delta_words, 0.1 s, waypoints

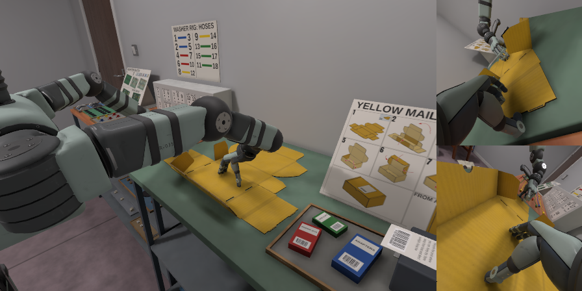R 9 454 724, -15 99 -4, -58 -5 81, 81, tips 13 -12 102, 18 89 104, 4 89 105, -11 90 102. L -189 461 934, 19 97 -14, -83 24 51, 32, tips 12 -9 92, 13 -69 91, 5 -37 62, -9 -34 55. Base. Camera 1317, -3 41 91, 100 6 0

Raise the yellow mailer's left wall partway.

R left 4 down 21 near 6 tipnear 2 ccw 1 close 7t493507501m500494503 L right 8 up 9 near 6 tipnear 5 tipright 4 close 16t505494497i499499501m500499500r500499500 B500500500
